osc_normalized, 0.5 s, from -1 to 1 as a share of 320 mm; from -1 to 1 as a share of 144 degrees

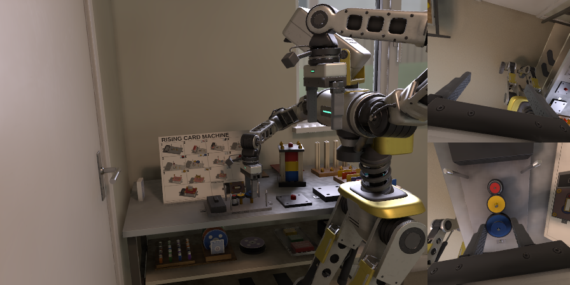R 293 -301 816, 0 -1 -100, 15 -99 1, 50. L 269 302 1179, 0 0 -100, 0 -100 0, 110. Base. Camera 611 1041 1293, -13 -97 -19, -99 14 -6

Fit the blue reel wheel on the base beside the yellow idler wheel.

[0.001, 0.000, -0.001, 0.001, 0.001, 0.000, -0.18, 0.000, 0.000, 0.000, 0.000, 0.000, 0.000, -1.00, 0.000, 0.000, 0.000]
